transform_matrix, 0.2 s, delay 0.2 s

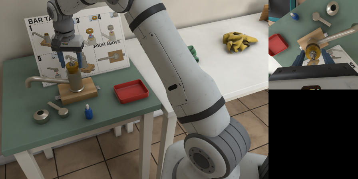R 589 -337 152, 0 0 -100, 98 21 0, 58. Base. Camera 162 355 687, 18 -74 -65, -97 -24 0
matrix: -0.209 0.978 0.004 0.589 0.978 0.209 -0.001 -0.337 -0.002 0.003 -1.000 0.152; gripper: 0.058
base: 0.000 0.000 0.000

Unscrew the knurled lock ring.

matrix: 0.548 0.837 -0.001 0.589 0.836 -0.548 -0.003 -0.336 -0.003 0.001 -1.000 0.152; gripper: 0.036
